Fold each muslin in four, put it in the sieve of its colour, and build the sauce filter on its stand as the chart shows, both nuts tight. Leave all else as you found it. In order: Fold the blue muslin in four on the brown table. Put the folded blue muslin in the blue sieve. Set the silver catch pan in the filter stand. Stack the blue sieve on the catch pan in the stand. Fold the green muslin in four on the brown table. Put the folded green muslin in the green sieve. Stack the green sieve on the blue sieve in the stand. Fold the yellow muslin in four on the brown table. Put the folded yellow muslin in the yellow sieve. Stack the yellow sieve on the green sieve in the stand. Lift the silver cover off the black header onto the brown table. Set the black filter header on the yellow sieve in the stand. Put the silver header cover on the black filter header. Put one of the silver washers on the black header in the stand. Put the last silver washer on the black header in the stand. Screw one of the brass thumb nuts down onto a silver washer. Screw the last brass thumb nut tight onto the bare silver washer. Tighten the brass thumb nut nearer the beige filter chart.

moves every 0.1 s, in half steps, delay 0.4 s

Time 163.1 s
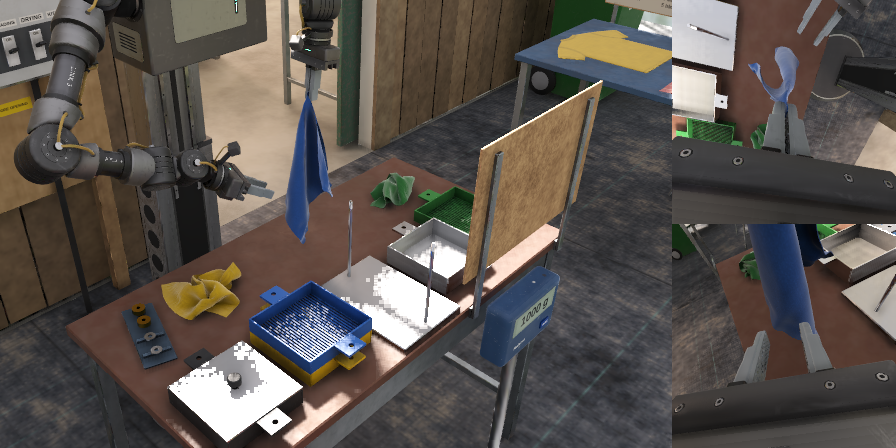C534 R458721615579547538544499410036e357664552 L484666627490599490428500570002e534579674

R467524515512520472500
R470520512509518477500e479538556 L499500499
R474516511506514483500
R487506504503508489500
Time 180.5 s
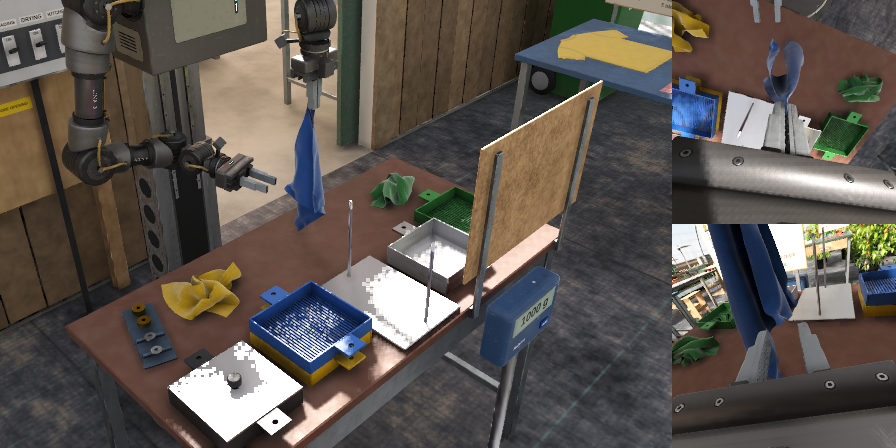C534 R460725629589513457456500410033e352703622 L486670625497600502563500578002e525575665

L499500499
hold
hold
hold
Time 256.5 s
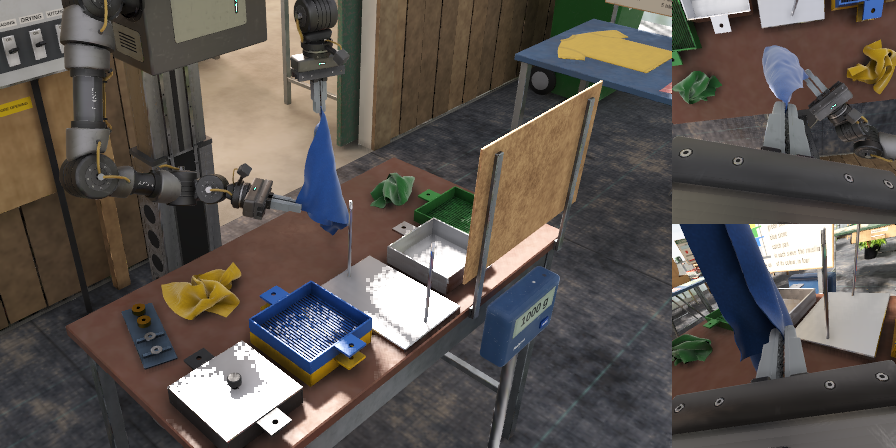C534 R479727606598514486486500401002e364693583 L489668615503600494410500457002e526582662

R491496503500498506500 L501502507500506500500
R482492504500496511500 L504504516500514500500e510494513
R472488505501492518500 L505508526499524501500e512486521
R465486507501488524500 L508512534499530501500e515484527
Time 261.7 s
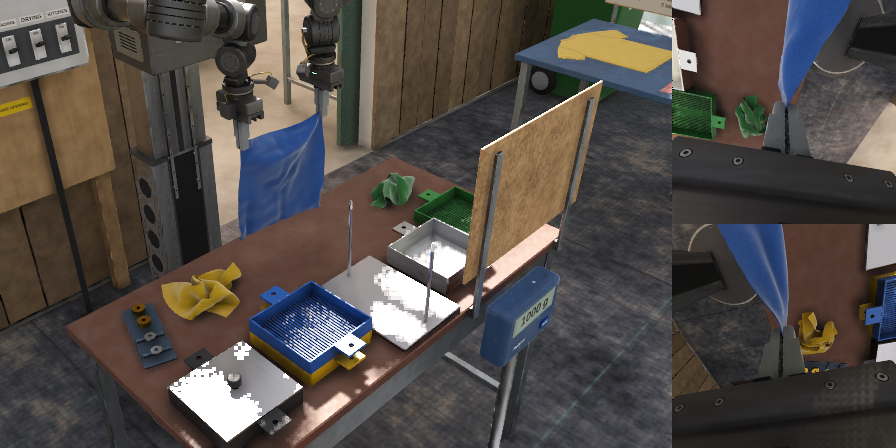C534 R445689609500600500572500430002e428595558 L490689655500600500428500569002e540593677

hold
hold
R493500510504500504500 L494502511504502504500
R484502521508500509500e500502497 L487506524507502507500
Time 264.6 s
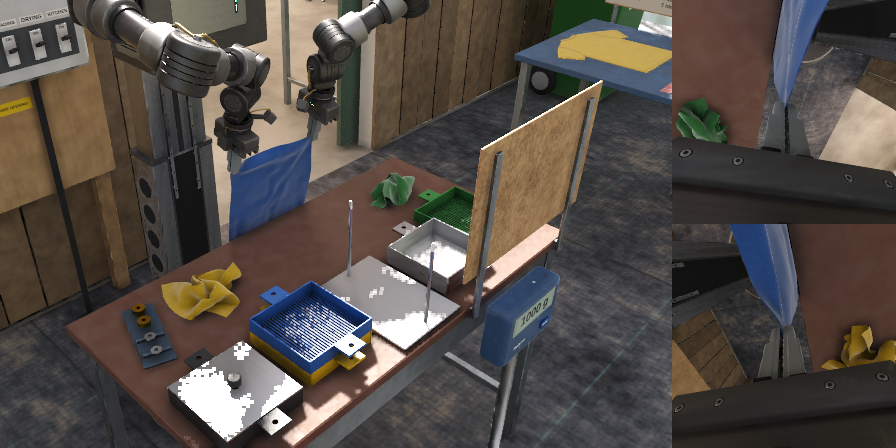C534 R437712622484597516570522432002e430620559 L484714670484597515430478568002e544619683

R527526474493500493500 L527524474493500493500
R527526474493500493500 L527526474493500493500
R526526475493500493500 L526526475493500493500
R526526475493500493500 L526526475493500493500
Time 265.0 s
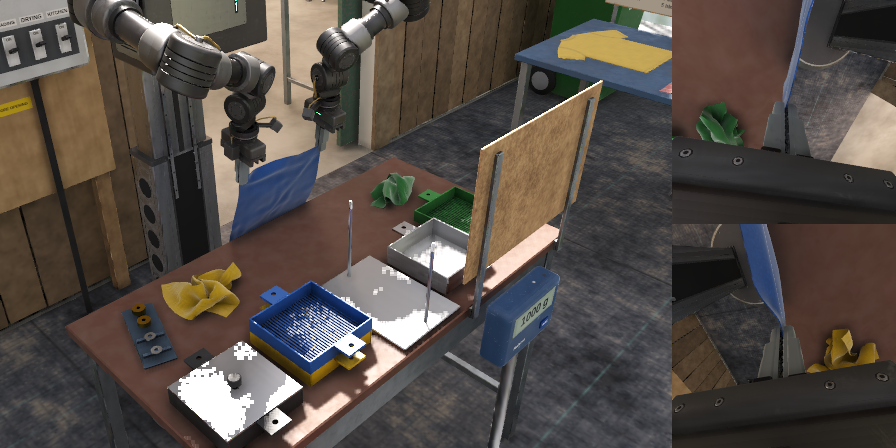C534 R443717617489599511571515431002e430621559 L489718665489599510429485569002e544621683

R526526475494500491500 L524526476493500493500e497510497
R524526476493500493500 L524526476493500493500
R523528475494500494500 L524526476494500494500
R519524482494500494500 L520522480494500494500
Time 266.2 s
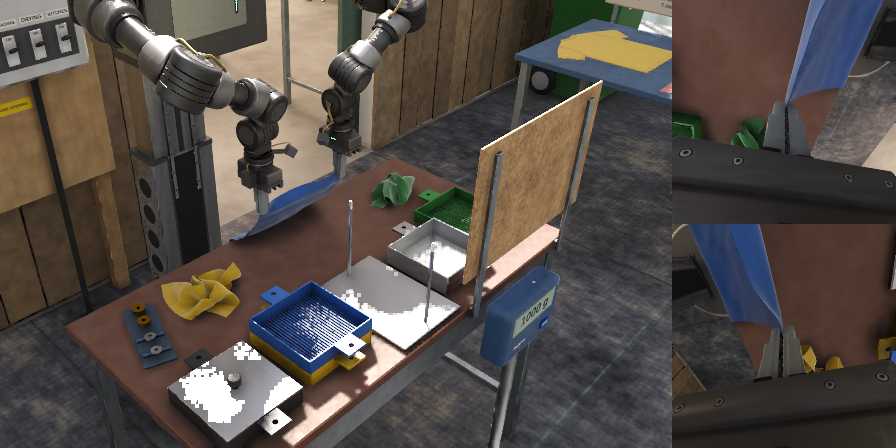C534 R455730605500600501572501430002e429628559 L502731653500600500428500570002e543628683

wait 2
R503502497 L503502497
R509504492 L507504493
R513506485 L514508486
R516508482 L519510482
R517510480 L517512480
R519512482 L516512482
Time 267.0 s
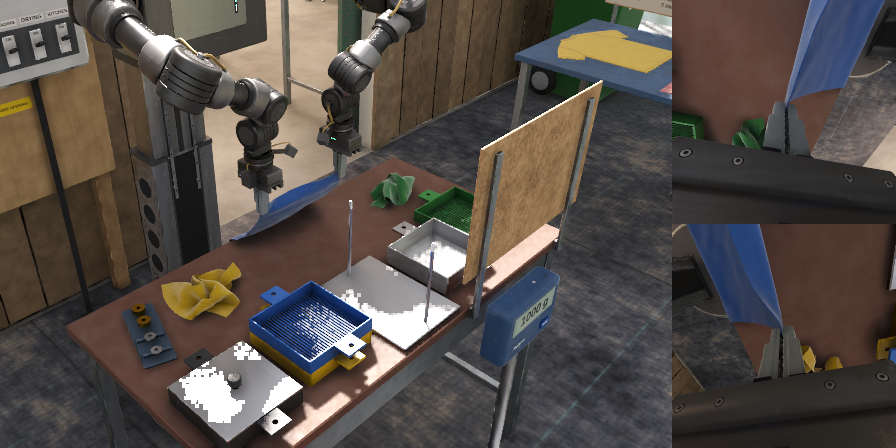C534 R455730604500600500572500430002e429628559 L502731652500600500429500570002e543628683

R519514482e506500506 L517512483
R517514483 L520514483
R517514483 L519516485
R517514483 L516516485
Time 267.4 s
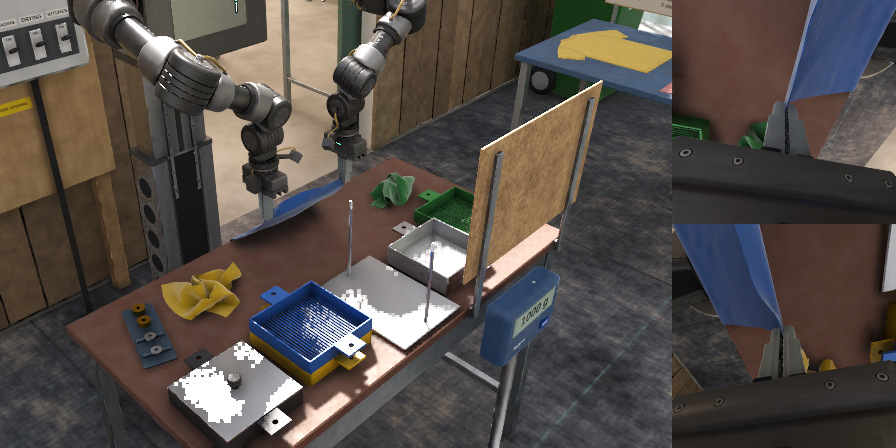C534 R458732601500600501572500430002e429628559 L505734649500600500428500570002e542629683

R514514486 L513512485
R510510490 L509508489
R504506496 L504506496
hold
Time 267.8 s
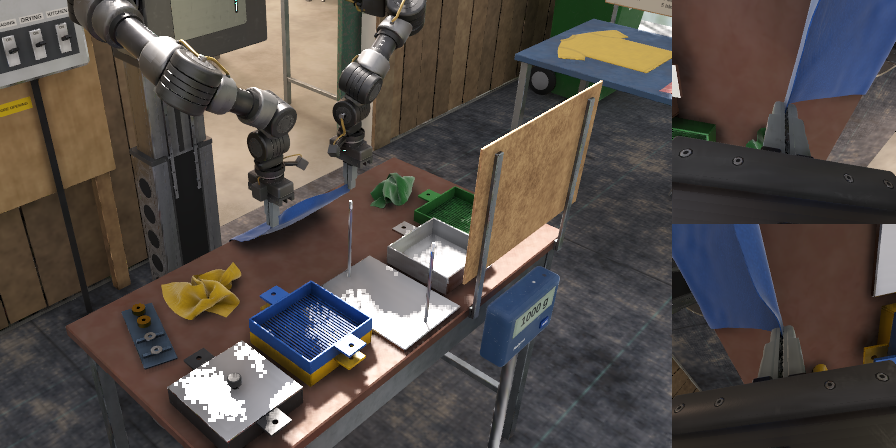C534 R462735598500600501572500430002e429629560 L509736646500600500428500570002e542630683

L501500501
hold
hold
hold
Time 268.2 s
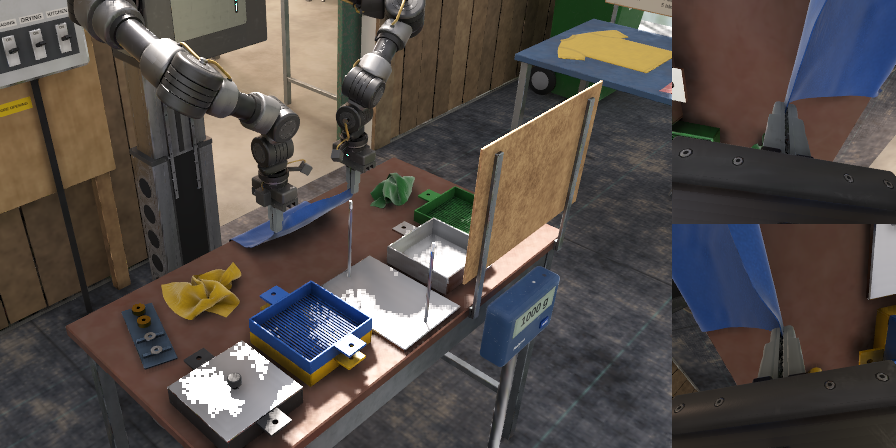C534 R464736596500600501572500430002e429630560 L510738644500600500428500570002e541632682

hold
hold
hold
hold
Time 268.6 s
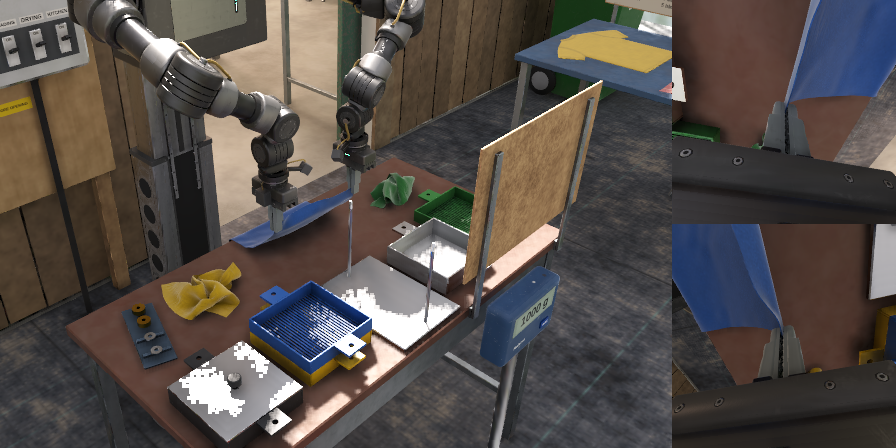C534 R464736596500600500572500430002e429630560 L511738644500600500428500570002e541632682

hold
hold
hold
R506500494 L504500496
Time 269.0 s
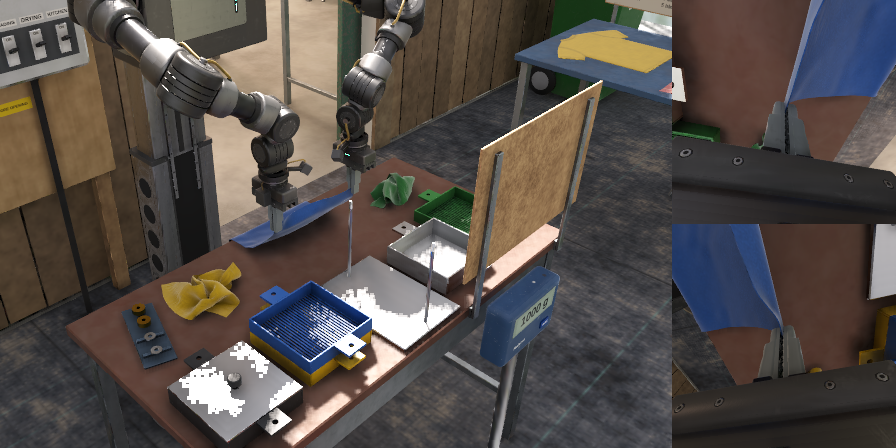C534 R464736596500600500572500430002e429630560 L511738644500600500428500570002e541632682

R511502489 L507502490
R514502486 L510502487
R514504486497500500500 L511504489
R514502486 L511502489
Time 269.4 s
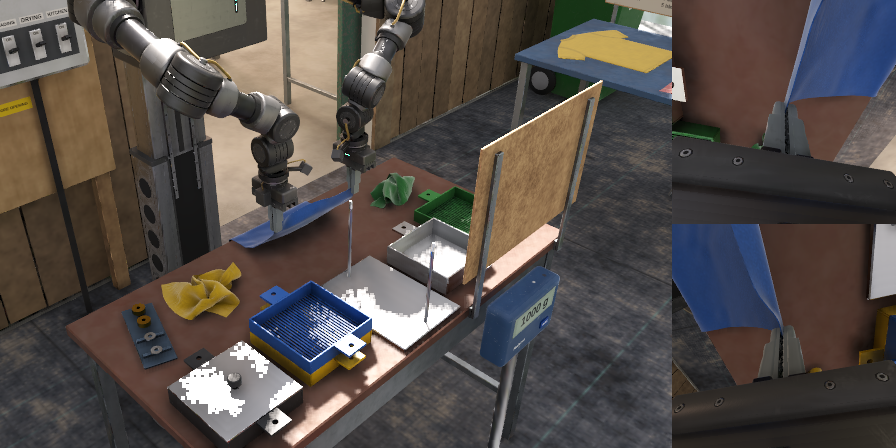C534 R464736596500600501572500430002e429630560 L511738644500600500428500570002e541632682

R513502487 L510502490
R509500492
hold
hold
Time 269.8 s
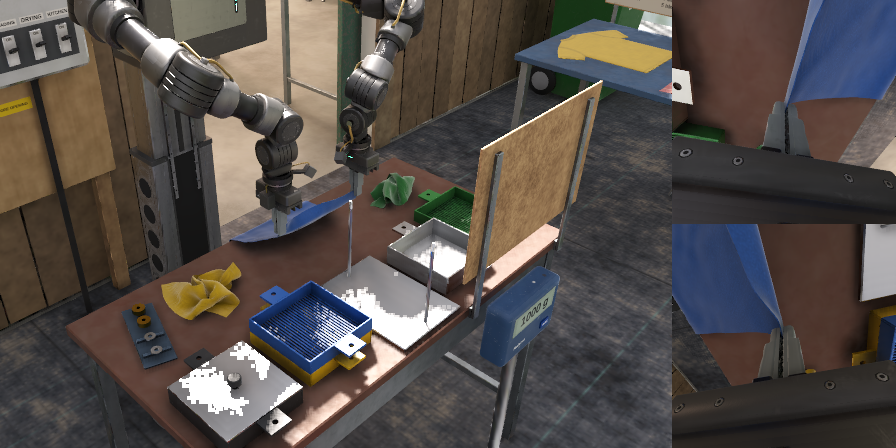C534 R467737593500600500572500430002e430630561 L513739642500600500428500570002e541632681

R500500500 L500500500
hold
hold
hold
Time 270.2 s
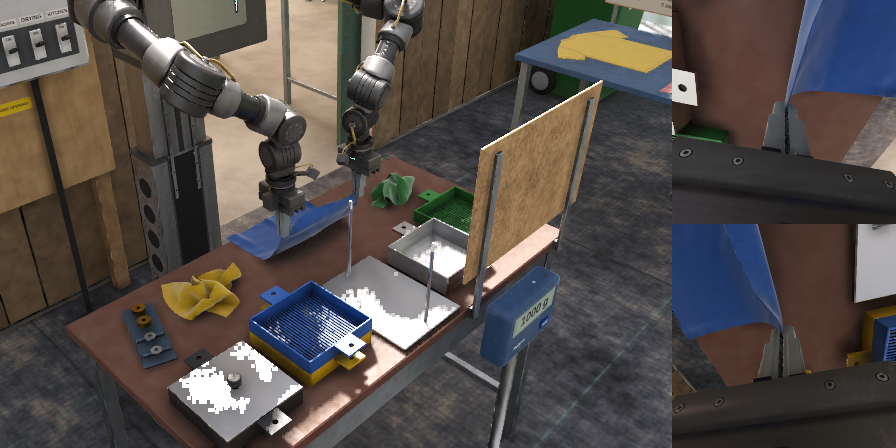C534 R468737592500600499572500430002e431630561 L514739640500600500428500570002e541632681

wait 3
R490498507 L491496508
R481494515 L481494515499500499500e504494504
R470492524499498499500 L471492525e504494504
R463490531499498496500 L466490531497500497500
R459494535 L460492533
R459496535499500499500 L460494533499500499500
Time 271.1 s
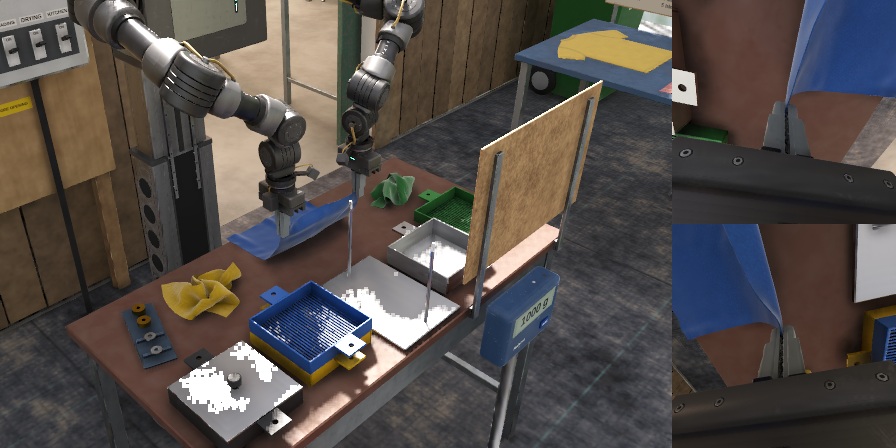C534 R468737592500600499571500430002e430630561 L513739641500600500428500570002e541632681

R460500533499500499500e501502501 L461498532499500499500
R461500532497500497500e501504501 L463500531497500497500
R463504531496500496500e503512506 L463506531496500496500
R460510531494500497500e501522507 L461510529496500496500
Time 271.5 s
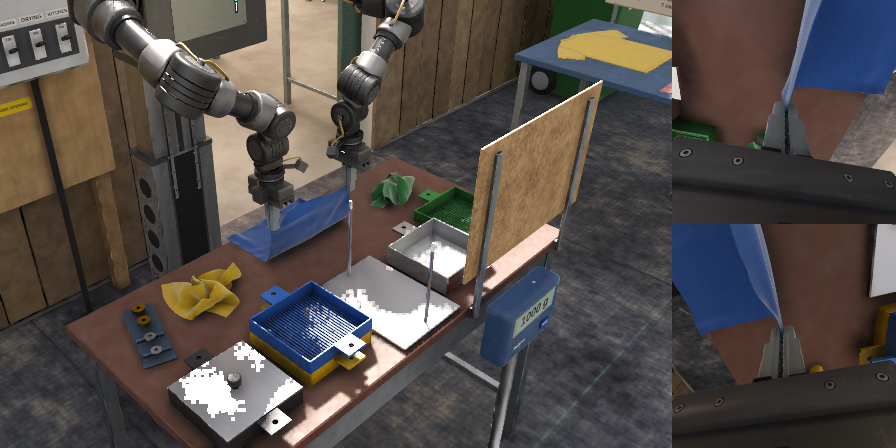C534 R461736597502600499572498431002e428631559 L507737646501600498428502570002e541631682

R461516529496500496500e504524513 L461514529496500496500
R463518528496500496500 L464516526496500496500
R467520526496500496500 L469518525496500496500
R469522525496500496500 L470518524494500494500
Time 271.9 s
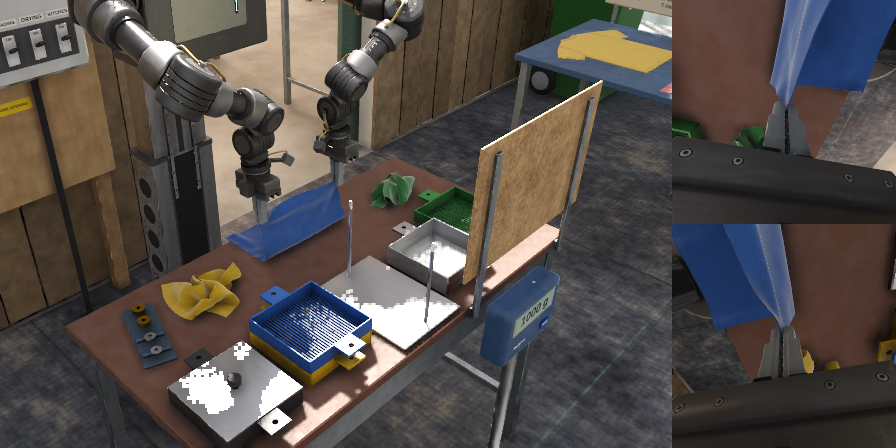C534 R453736604504600497572495431002e429632560 L500737652503600497428505570002e541634683

R473522524494500494500 L471520522494500494500
R473524521494500494500e497544520 L474522519494502494500
R476524521493500493500e488554517 L477524519494500494500e483548511
R479526518494500494500e488552520 L479524518494500494500e483550514
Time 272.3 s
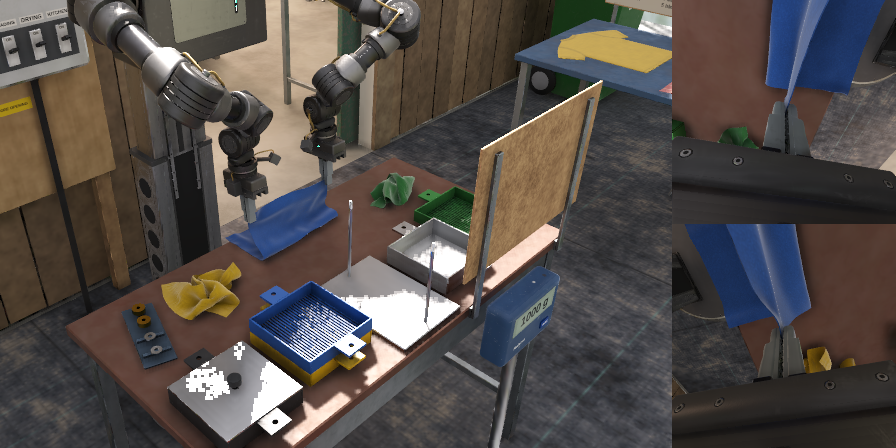C534 R446739609507600494572491431002e429637562 L493740658506600494428509569002e539639682

R480526517494500494500 L480526517493500493500e481546510
R481528515493500493500 L484526515493500493500e480536503
R481528515493500493500 L486526514494500494500e482532504
R483526514494500494500 L484524513494500494500e481540515
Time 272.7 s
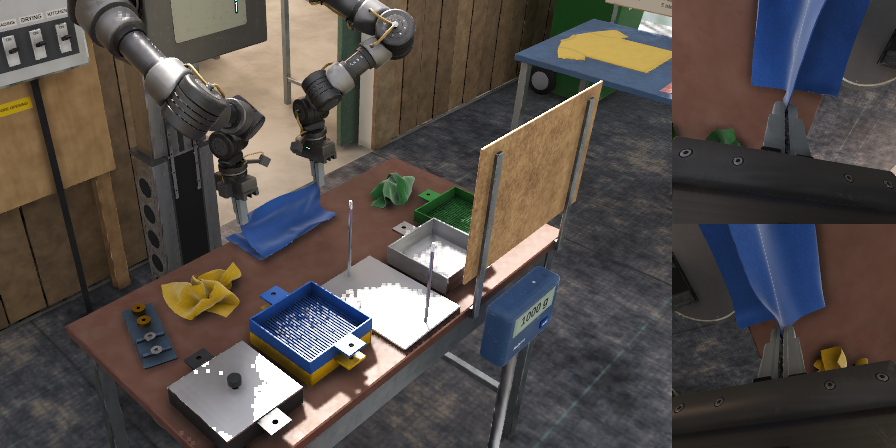C534 R441744614511599491571486431002e429646566 L487745662510599490429514569002e535647681

R486524511494500494500 L486524511494500494500e483544522
R489524511494500494500 L487524513494500494500e483542525
R489526511494500494500 L489524511494500494500e484534518
R489524511494500494500 L490522510494500494500e484530515
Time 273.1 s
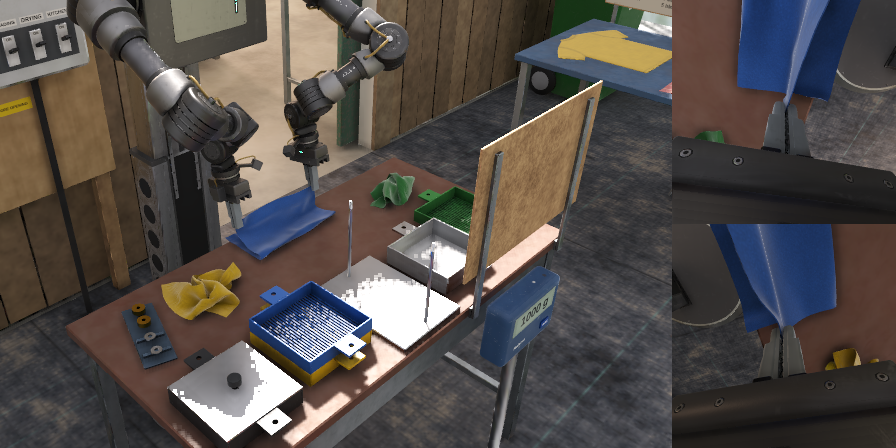C534 R437749617515598486570480432002e428653570 L484750665514598486430520568002e532655683

R489524508494500494500 L489522508494500494500e486526511
R490522507494500494500e483534517 L490522507494500494500
R493520504496500496500e476532510 L493518507496500496500
R496514501497500497500e476526504 L496514504496500496500
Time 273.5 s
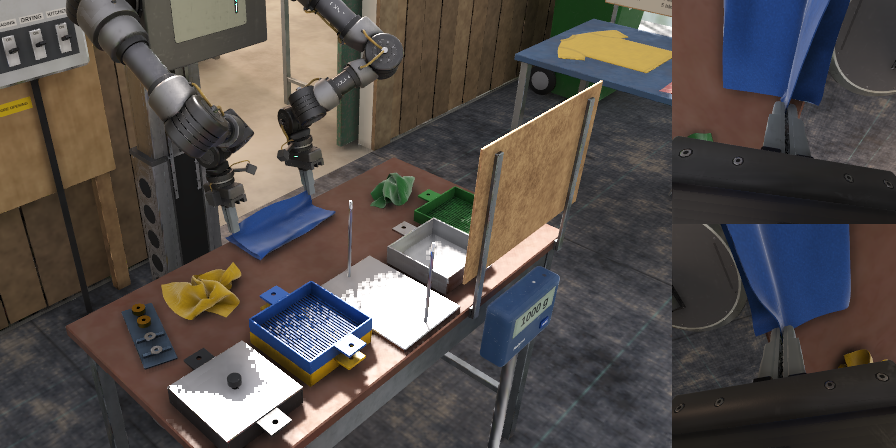C534 R435754619518597483570475433002e427659574 L481754667518597483431525568002e529663687

R499508501e486514503
R500502500499500499500
hold
R500500500 L501500501
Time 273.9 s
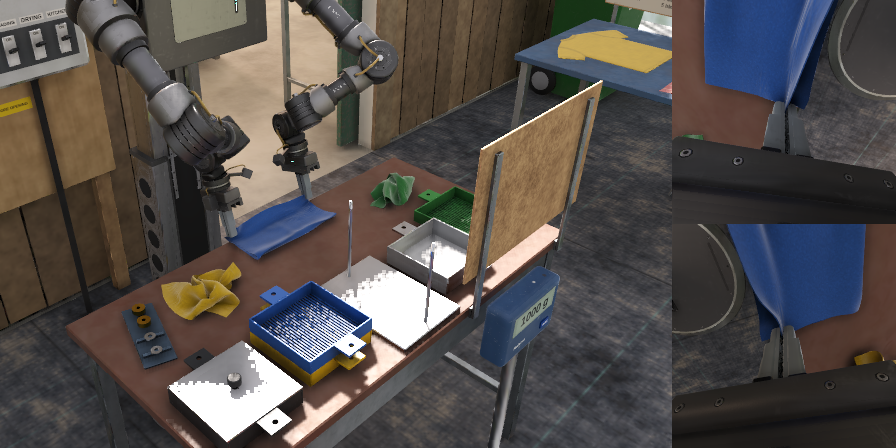C534 R433759621522595480569470434002e425665578 L480759669521596479432530567002e526667689

hold
hold
hold
hold
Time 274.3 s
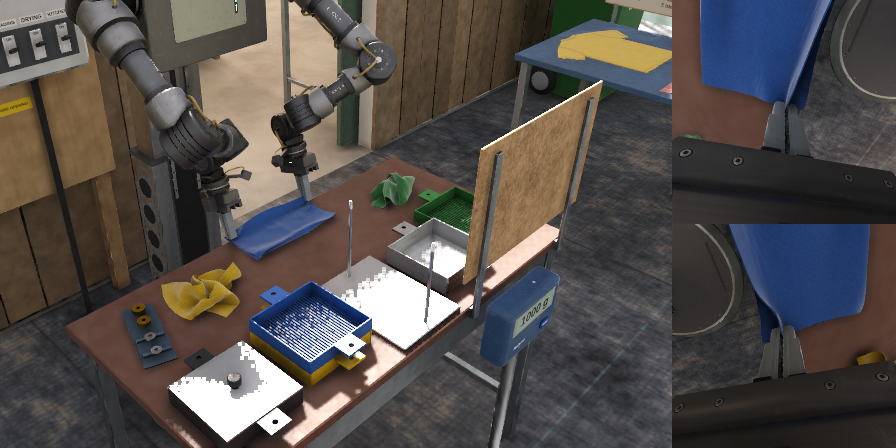C534 R433760621523595479568469434002e423667578 L479760669522595478432531566002e526668689

hold
R499500501500500500510 L500502500500500500510
R497502503499500499513 L499502501499500499513
R496502504 L496502504
R494502506497502500506 L493502507499500499514
R493500510 L489500508
R488500514 L487500510
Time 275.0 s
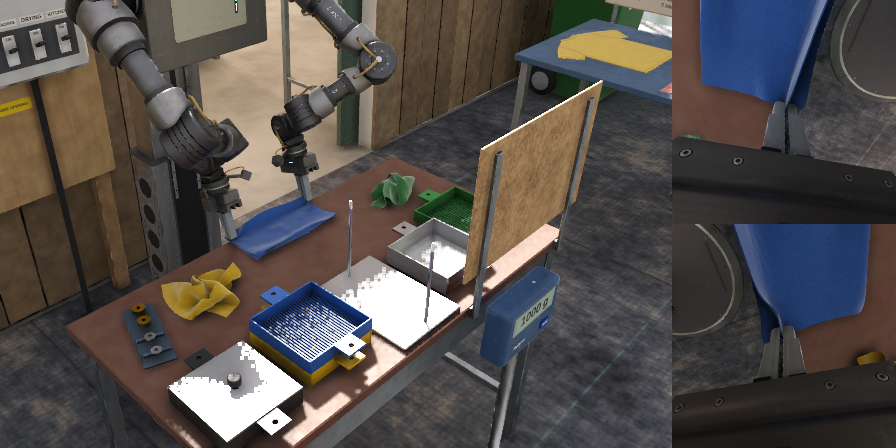C534 R432760621523595479568469434002e423667578 L479760669522595478432531566002e526668689

R486500514 L486500514
R484500513501500499504 L487500513500500500504
R489496511506504497500 L489496511503504500500
R489490508513508499503 L489490508504506501503e490510501
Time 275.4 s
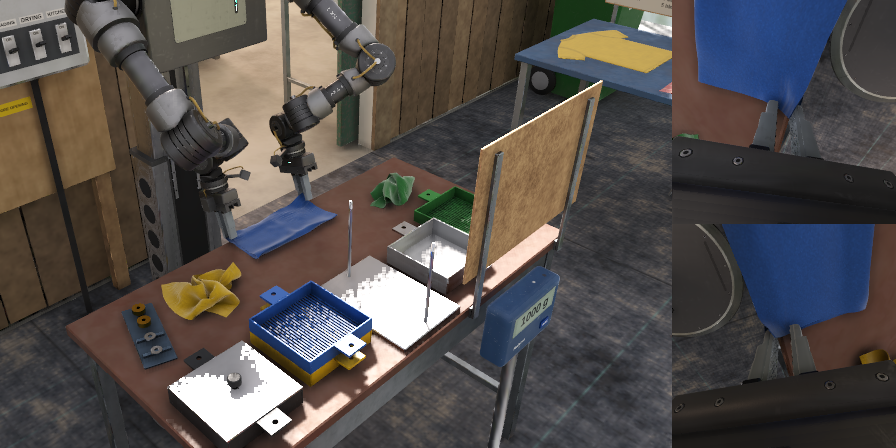C534 R431760622523595477568468434016e423669580 L478760670523595477432532566016e525669690

R489476506523512497500 L487474504507508504500e486504483
R489460503527516496500e454468422 L489458500507510504500e482492453
R490454498526514495500e451470427 L492454494508510503500e481472421
R493460498520512497500e461474446 L494462494e483460408
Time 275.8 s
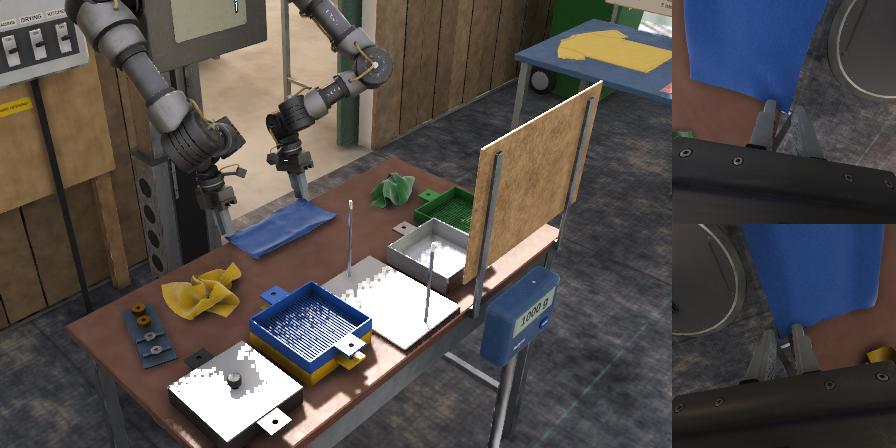C534 R429760625523595478567468433020e422671582 L476760673523595478433532567020e523672692

R497476500 L500478497504502499500e485470433
R500490503506502500500 Le495484472
hold
hold
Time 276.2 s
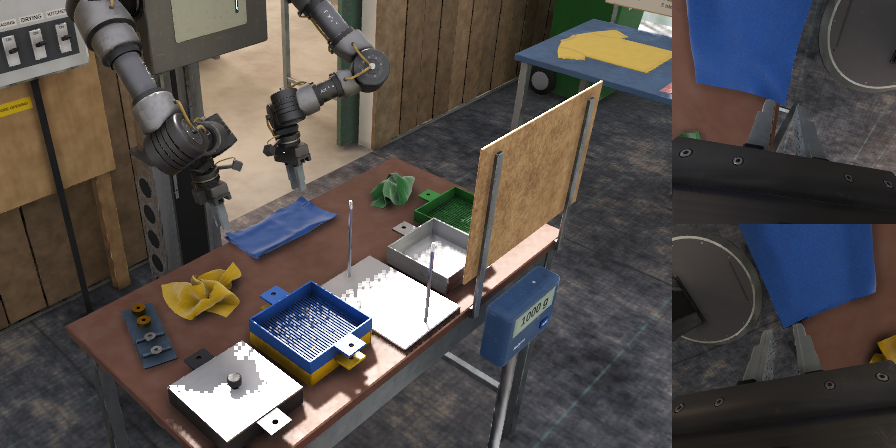C534 R427753625524597491560478423023e415667570 L473753673518596481436527572023e520671684

hold
R496496496504504499500 L497494491501506501500e506484489
R493492496510510499503 L495488483504512501503e505472473
R492486494518516499500 L495480472504518501500e502458456
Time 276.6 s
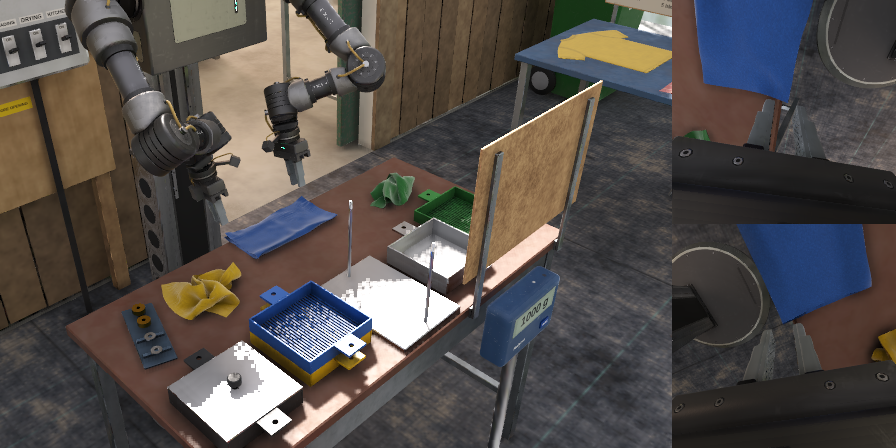C534 R426750625524597496557482420023e412665566 L473750673519597482437526573023e518667676

R492484494525520498500 L493474465506520500500e497450445
R492482494528524498500 L493472459507524502500e498438443
R490480496528524498500 L493472459508524500500e499438448
R492480497528524498500 L492474460507524502500e501446460
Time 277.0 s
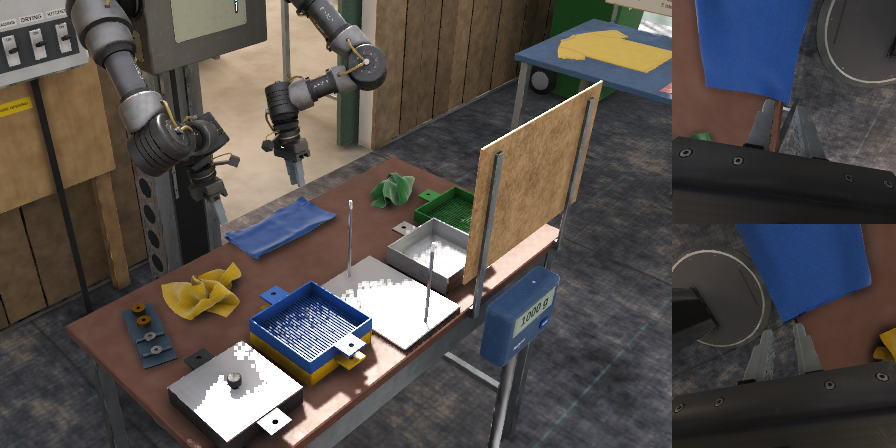C534 R426750625524597498555484418023e409664563 L473749671517597482440525576023e519664674

R493480496530524496500 L492474460507524502500
R493484496530524496500 L492476460507524502500
R493484496528524498503 L491474459507524502504
R493486496528524498500 L491476459507524502500
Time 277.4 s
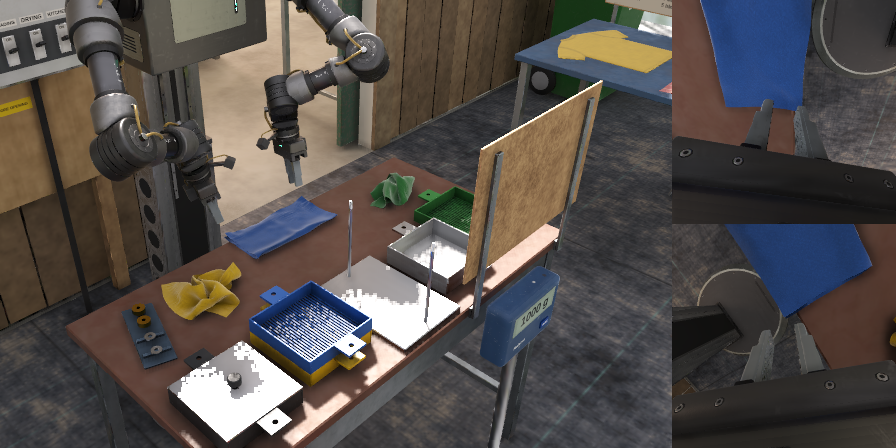C534 R424747624526596511542499409026e393661553 L472744664515598484452521585026e518653663

R493486496528524498500 L491478459507524502500
R493488496528524498500 L491480459507524502500
R496488496528522498500 L489480460507524502500
R496490496528522498500 L489480460507524502500
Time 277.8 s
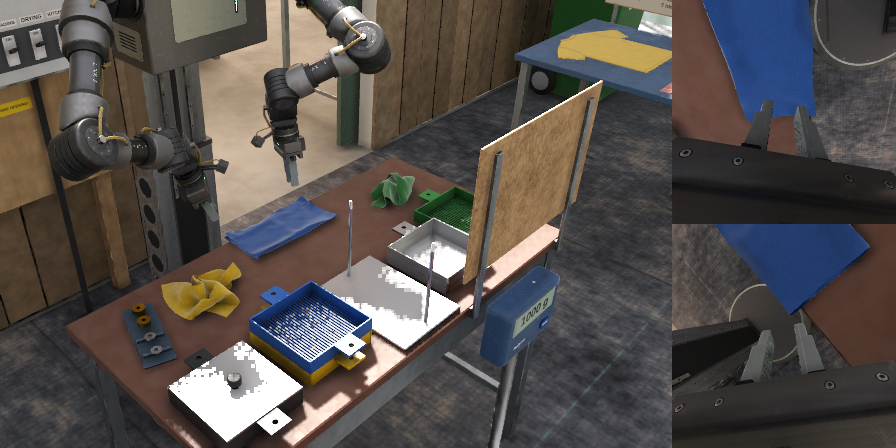C534 R422743623530592525526517405026e376659548 L470739656511598487466516593026e518645658

R497490497528524498500 L488482459507524502500
R497492497528524498500 L489484460507524502500
R496494499528524498503 L488484459507524502503
R496496499528522498500 L488484459506524503500
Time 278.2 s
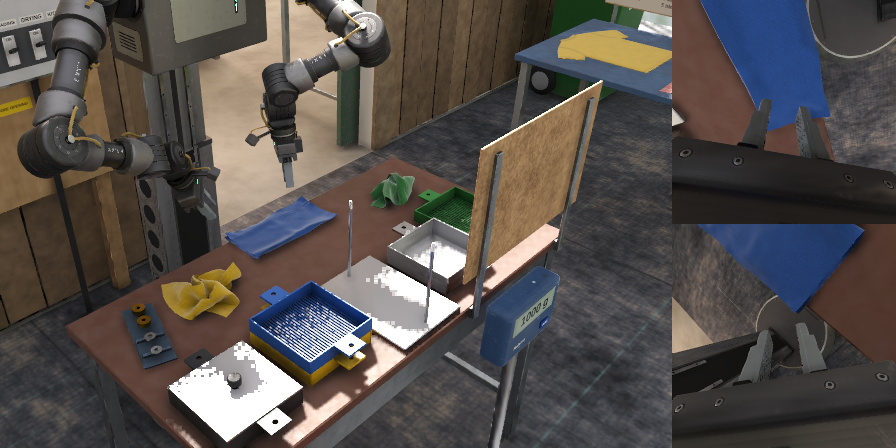C534 R421741622537586536511535407029e362657547 L468735648509599490482511598030e517640655

R497496500530522496500e466498505 L486484455504526501500e481474477
R496496499530522496500 L485486453504526501500e476476476
R496496499531522498500 L482488450504526501500e472478474
R494496500530522499500 L482488450504524501500
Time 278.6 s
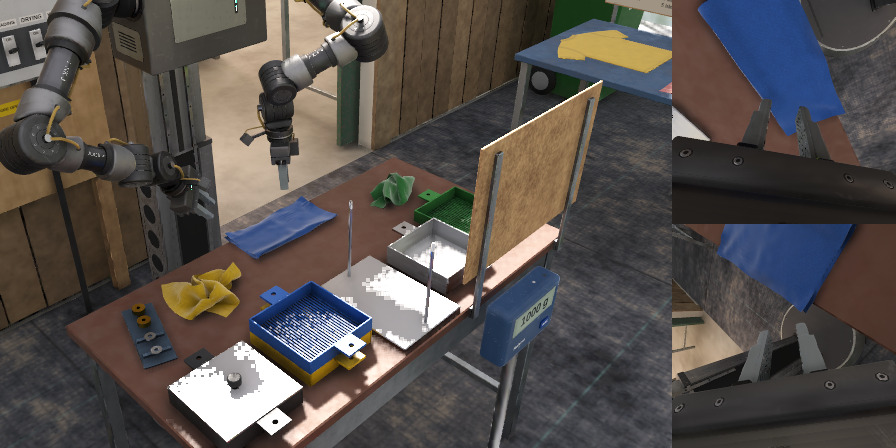C534 R421739621544577545497552415029e353656547 L466732640506600494499506600030e515635651

R496496501531522498500 L482486450504524501500
R494496500530522496500 L481486452504524501500
R494496500528520498500 L482488453504526501503
R494498503528520498500 L482490456504526501500
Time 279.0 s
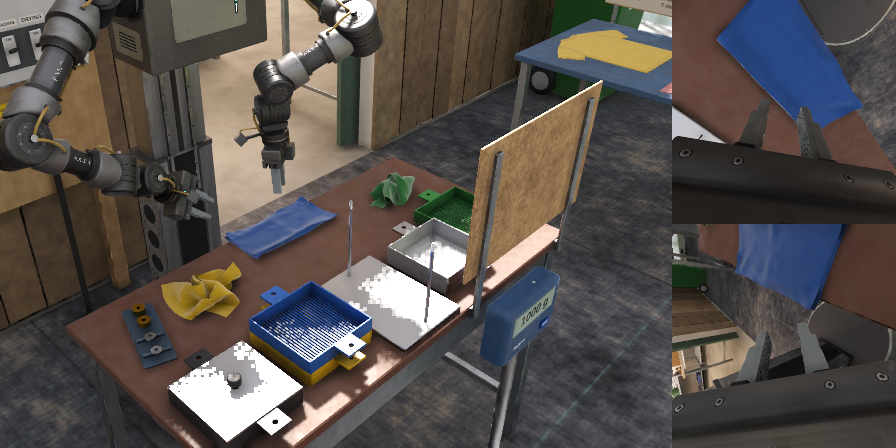C534 R420738621553566553487568428032e346655549 L463729630504600497516503599033e511630646

R496496501530522496500 L484490457503524500500
R496496501531522498500 L485490462503524500500
R496496501528522498500 L483492466504524501500
R497498503527522496500 L486494472504524501500
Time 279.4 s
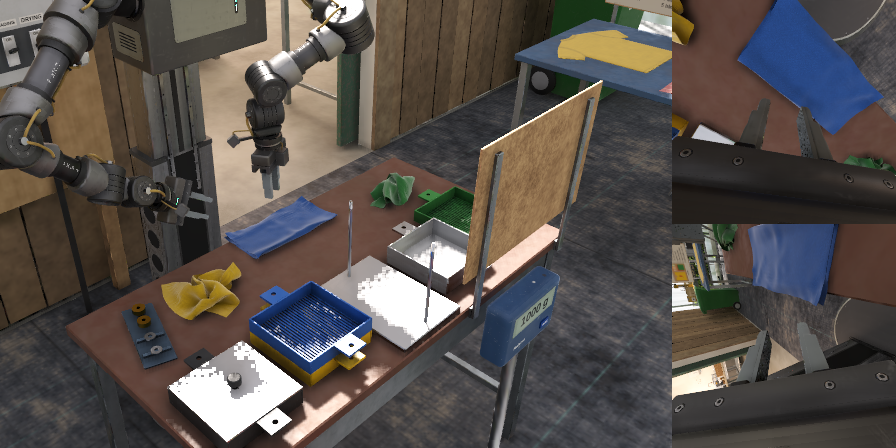C534 R419737621562554557478581446032e340657551 L459727621503600499533500594033e506627642

R500498503527524493500 L489494477504524501500
R503498503521524488500 L489494483503520500500e479498490
R503498503514526480500 L490494484501516499500e480500491
R503500503510526479500 L490496487501514499500
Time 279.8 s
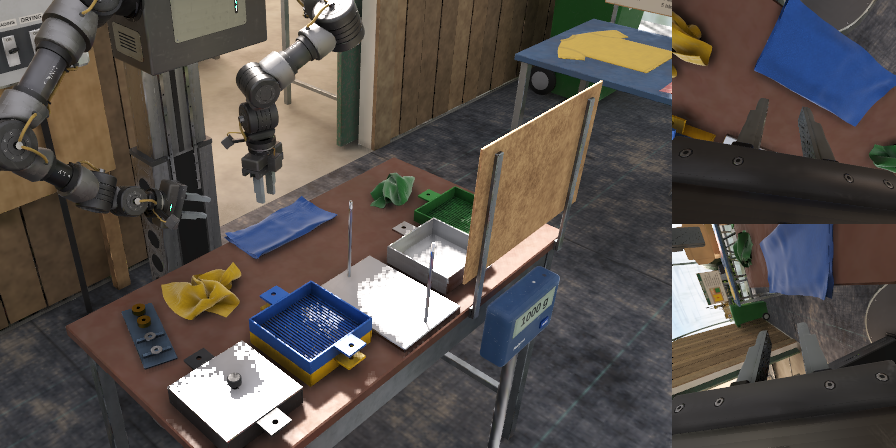C534 R418737621571541557473591467032e336660555 L456725613503600502548497587036e500624638

R504502504510528476500 L492496489501514499503
R506504503510528476500 L493496490503512497500
R506504503510528479500 L494496491503512497500
R506502503509524483500 L497498494501510499500
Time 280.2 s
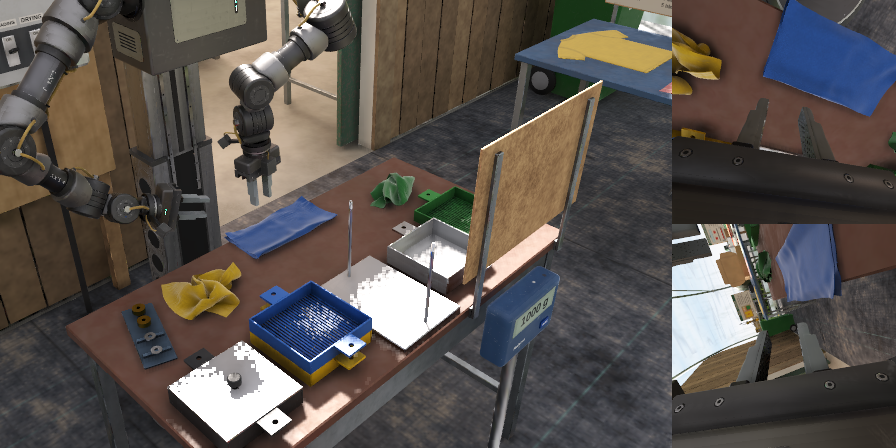C534 R418736622583527549477596485032e332666561 L454724609503600504560496580036e495624636

R504502504506518486500 L500500497501508499500
hold
L500500500500502500500
R500500500
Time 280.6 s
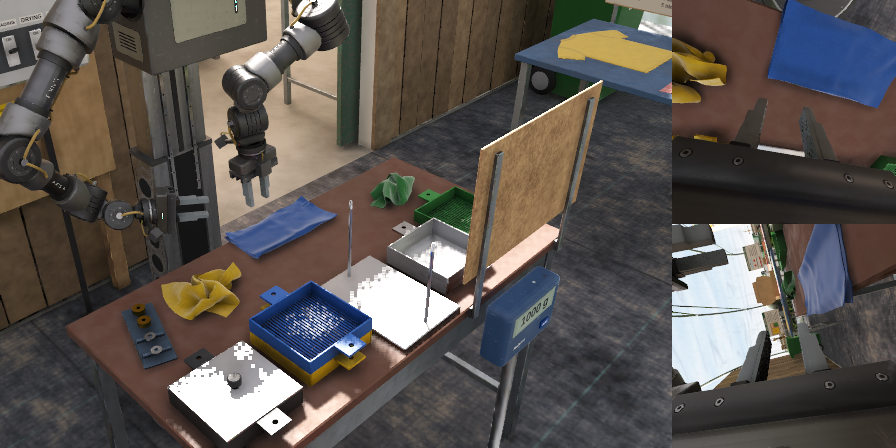C534 R419737622593511535490599495032e328676573 L452723607505600505567493574039e491623634

hold
hold
R500502503e506506497 L500502500
R501514501e506516497 L500514500e500514500
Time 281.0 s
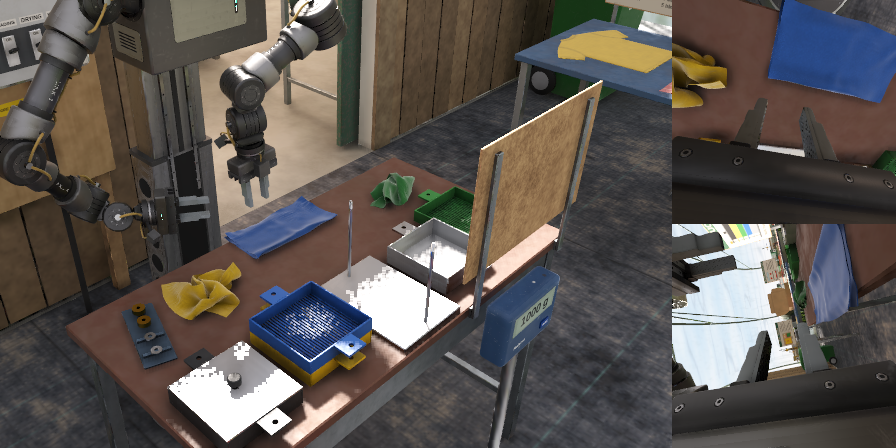C534 R420737623596504527496600498032e328680579 L452723606505600505570493571039e490622634

R500530500e503532500 L500530500e500530500
R501548499e501546504 L500548500e500546500
R500558500e503554509 L500558500e499554501
R500554500e503552506 L500554500e499552501
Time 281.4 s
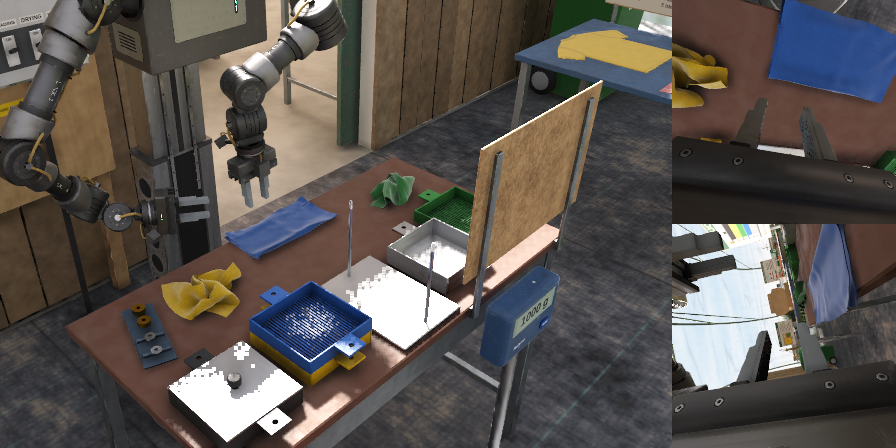C534 R419737623596504527496600498032e328680579 L452723606505600505570493571039e490622634

R500546500e500546500 L501546501e500546500
R500542500e499544499 L499542501e500544500
R500542500e500544500 L499544501e500544500
R500542500e500542500 L500542500e500542500
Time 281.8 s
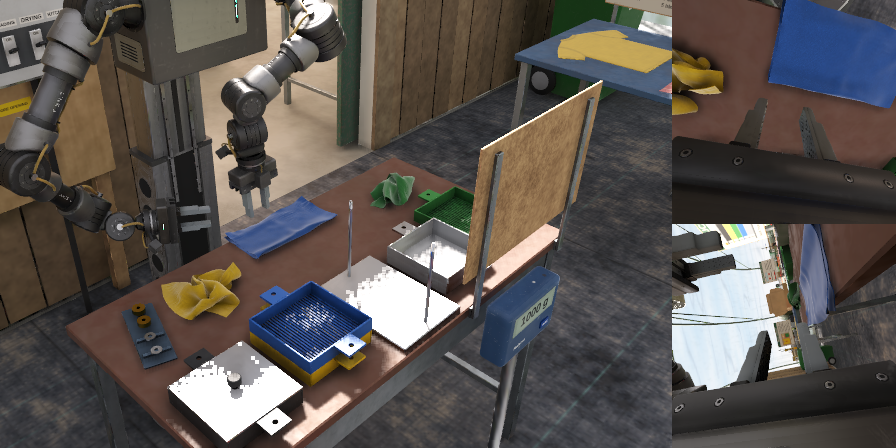C534 R420746623596504527496600499032e329688579 L452732606505600505570493571039e490630634

R500542500e500544500 L501542501e500542500
R500536500e499540496 L500536500e503538500
R500522500e497530491 L500522500e503526500
R500508500
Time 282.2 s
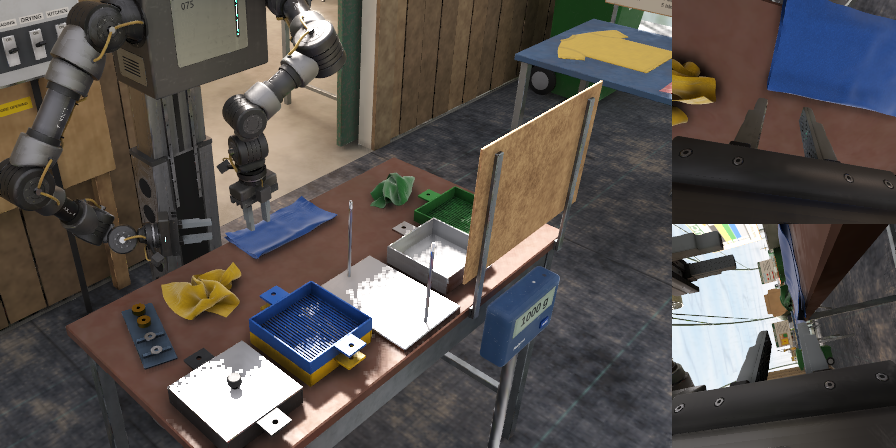C534 R420755623596504527496600499032e329697580 L452741606505600505570493571039e490640634

hold
hold
hold
hold
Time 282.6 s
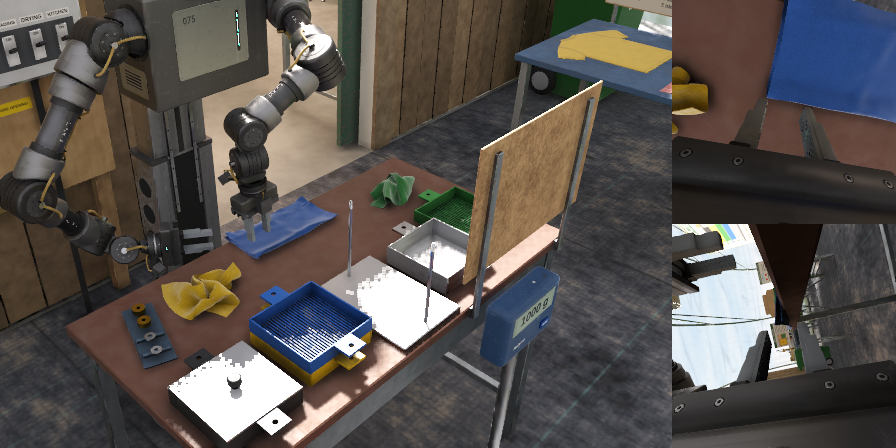C534 R420762623596504527496600499032e328705579 L452748606505600505570493571039e490647634

R506498503501500499500 L500510500
R513496504 L499518499e497524503
R520492509503500497500 L497528500e497540506
R527490510 L497532500e500538508
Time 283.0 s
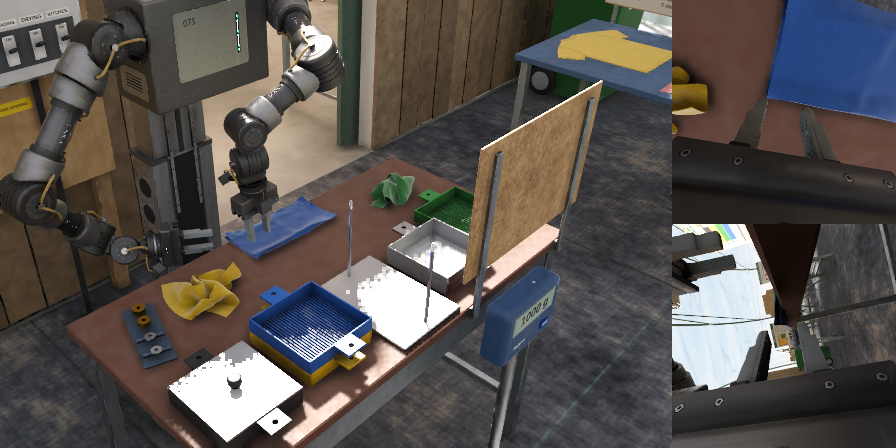C534 R420762623596504527496600498032e328705578 L452748606505600505570493571039e490647634

R528494512 L499532499
R528496512 L499526499
R525500512501500499500 L499524499
R525500512 L500522500e497526506
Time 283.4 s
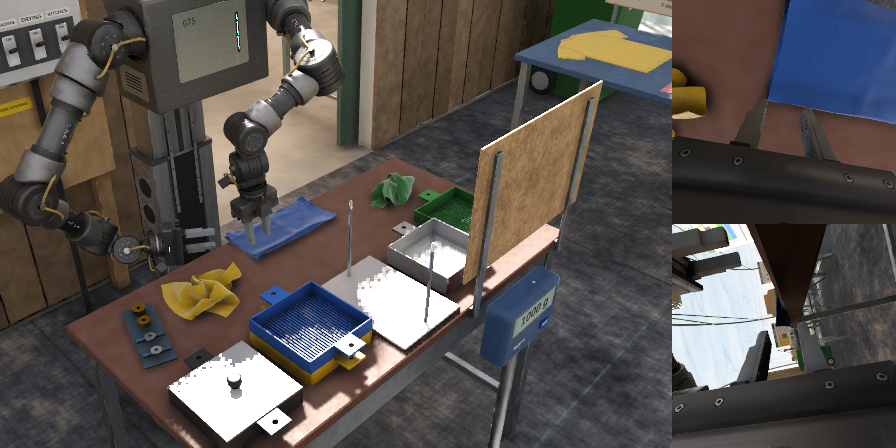C534 R422761623596503527497600499032e329705579 L452751606505600505570493571039e490651634

R524500510 L501520501e503528509
R525500509 L501516501e503526509
R521500507 L500510500
R514500506 L499506499
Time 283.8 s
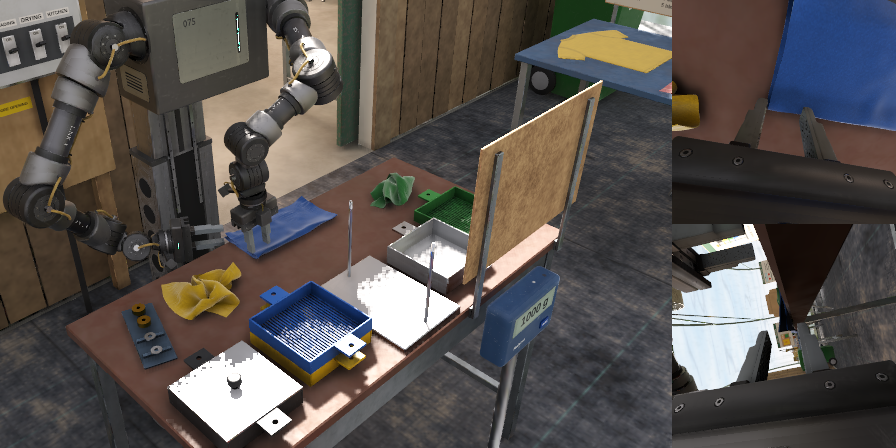C534 R427760626596502527498600500032e332708579 L451756606505600505570493571039e488656635

hold
hold
hold
R500500500500500500468 L501500501
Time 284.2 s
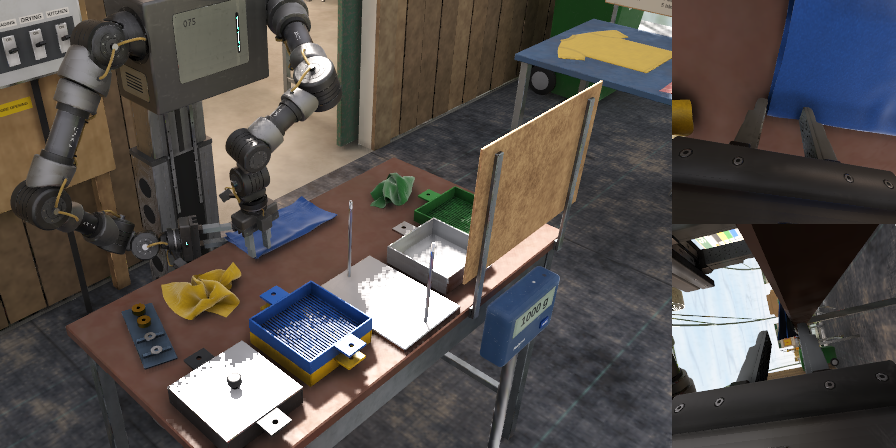C534 R432760627596501527498600501032e335710580 L452760606505600505570493571039e488661636

hold
hold
hold
hold
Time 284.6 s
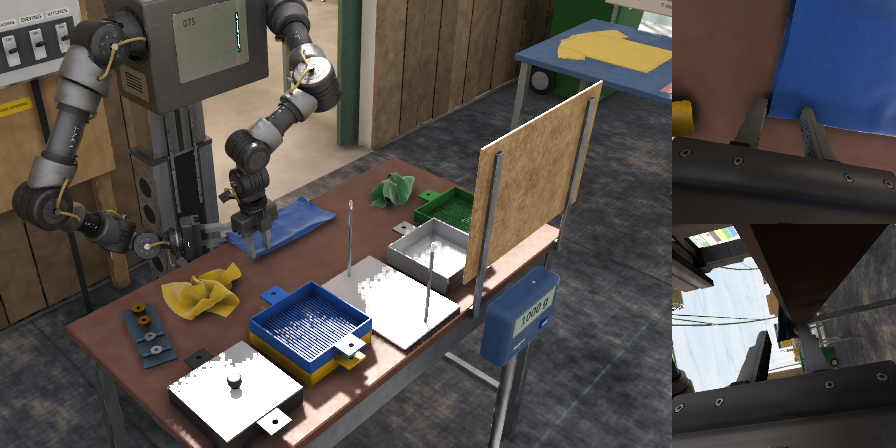C534 R433760628596501527498600501032e336710581 L452760606505600505570493571039e488661636

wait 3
L500502500
L500504500
L499506501
L499506501
L500508500
